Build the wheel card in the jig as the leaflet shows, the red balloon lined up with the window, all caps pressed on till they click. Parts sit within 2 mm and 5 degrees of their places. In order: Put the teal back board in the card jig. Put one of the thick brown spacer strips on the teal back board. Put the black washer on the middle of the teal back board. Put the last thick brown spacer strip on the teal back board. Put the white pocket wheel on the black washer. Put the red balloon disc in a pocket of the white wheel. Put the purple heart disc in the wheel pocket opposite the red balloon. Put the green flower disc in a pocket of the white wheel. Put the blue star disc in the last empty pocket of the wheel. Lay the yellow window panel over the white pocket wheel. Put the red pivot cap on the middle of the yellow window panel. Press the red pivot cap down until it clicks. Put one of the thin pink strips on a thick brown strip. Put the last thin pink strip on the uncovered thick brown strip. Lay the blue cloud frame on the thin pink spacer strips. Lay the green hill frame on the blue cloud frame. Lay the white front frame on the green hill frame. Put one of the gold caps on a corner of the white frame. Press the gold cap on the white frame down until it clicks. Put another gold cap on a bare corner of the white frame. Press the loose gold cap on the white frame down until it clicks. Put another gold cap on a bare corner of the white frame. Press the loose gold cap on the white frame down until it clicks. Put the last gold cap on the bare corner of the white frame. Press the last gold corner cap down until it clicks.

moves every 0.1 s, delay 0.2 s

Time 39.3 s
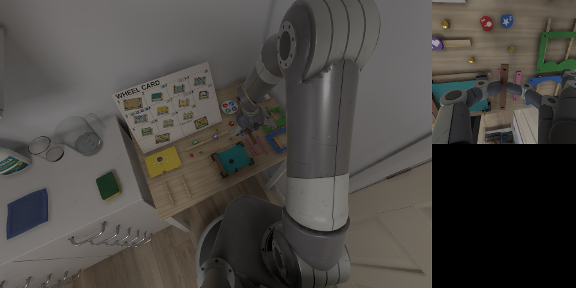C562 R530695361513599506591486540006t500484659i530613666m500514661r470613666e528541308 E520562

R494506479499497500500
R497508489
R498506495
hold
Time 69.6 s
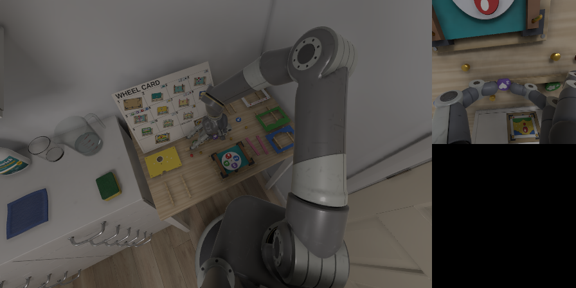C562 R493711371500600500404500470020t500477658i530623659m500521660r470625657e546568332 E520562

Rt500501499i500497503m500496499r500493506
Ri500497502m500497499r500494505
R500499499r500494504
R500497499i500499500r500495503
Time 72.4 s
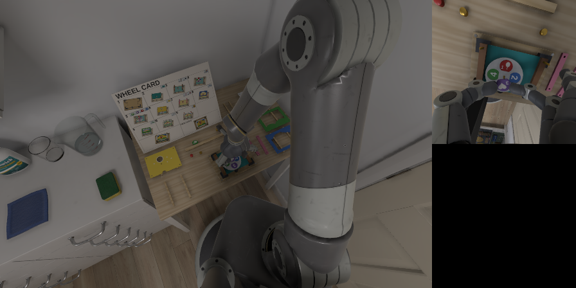C562 R512699335500600501587500549020t500476658i530611666m500520660r470611667e528537304 E520562

R503508496500508500500
hold
R500501499
R500500499500500500500
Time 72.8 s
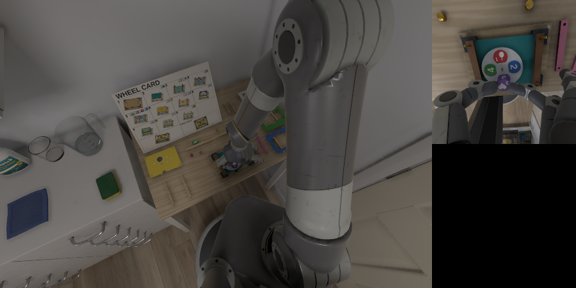C562 R515702332500600501596500529020t500476658i530611666m500520660r470611667e526538305 E520562

hold
R500500500501500500500
R500501500504498502500
R500503500507497503500
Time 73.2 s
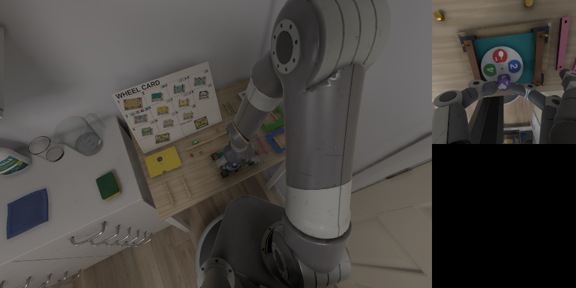C562 R514702332500600501596500529020t500476658i530611666m500520660r470611667e526538305 E520562

R501504501509497503500
R501505500508498502500
R500508500
R500509500
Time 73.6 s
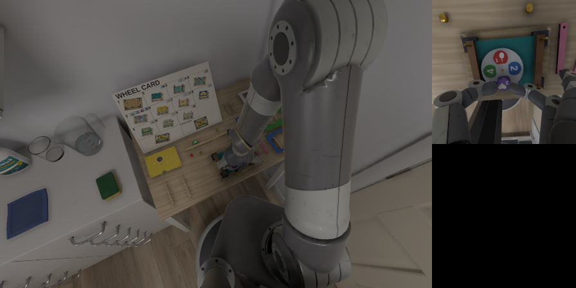C562 R515704332496599512594500533020t500476658i530611666m500520660r470611667e523538304 E520562

R501507500
R501504499
R500501498500501500500
R500500498499502500500
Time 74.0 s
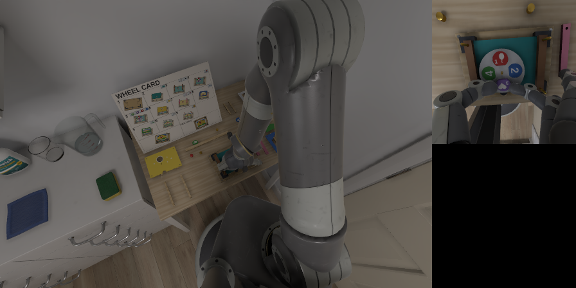C562 R515707332496599513594500533020t500476658i530611666m500520660r470611667e521541307 E520562

R500501499496503499500
R499501501493503498500
R499500501493502498500
R500500501496501498500
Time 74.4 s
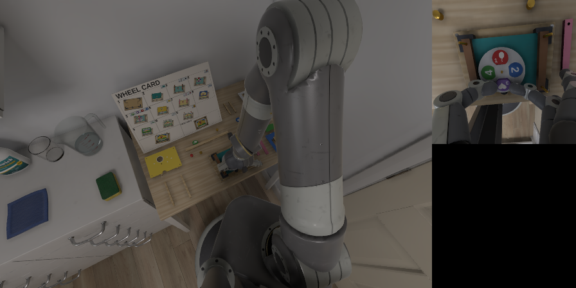C562 R514707332498600508596500529020t500476658i530611666m500520660r470611667e522541308 E520562

R501500500498500499500
R500500500
hold
hold
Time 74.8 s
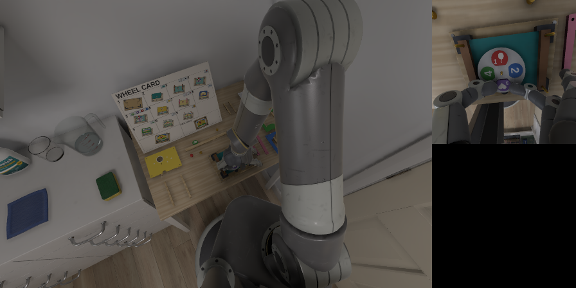C562 R515707332499600503596500529020t500476658i530611666m500520660r470611667e523542309 E520562

Rm500498500
Rt500501500m500499500
Rt500499500m500501500
Rt500497500m500502500
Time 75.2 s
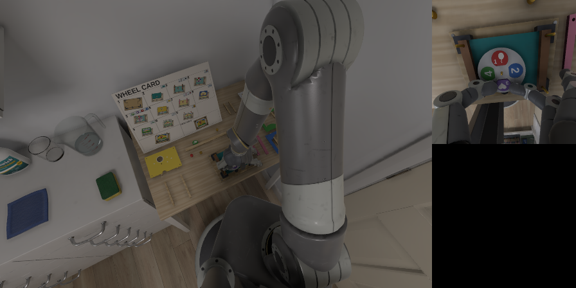C562 R514707332499600503596500529020t500476658i530611666m500520660r470611667e523542309 E520562

Rt500496500m500504500
Rt500498500i500505497m500504500r500505496
Ri500508495r500509493
Ri500508494r500510492
